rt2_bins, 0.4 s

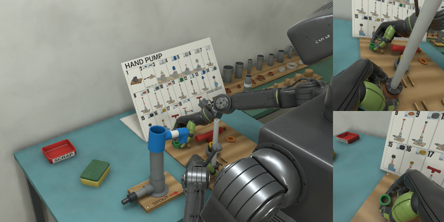R 629 -124 20, -9 58 -81, 99 13 -1, 9, tips 16 30 124, 16 63 125, 7 45 62, -11 43 56, -22 42 51. L 450 -121 19, -2 -76 -65, -100 4 -1, 19, tips 16 -23 124, 15 -69 125, 7 -44 65, -10 -42 58, -22 -41 52. Base. Camera -280 652 902, 66 -53 -53, -63 -78 0

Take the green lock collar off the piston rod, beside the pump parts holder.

0 128 128 129 128 128 128 226 127 112 132 126 142 133 128 128 128 128 128 128 128 128 128 128 128 128 128 128 128 245 128 128 128 128 128 128 128 128 128 128 128 128 128 128 128 128 128 128
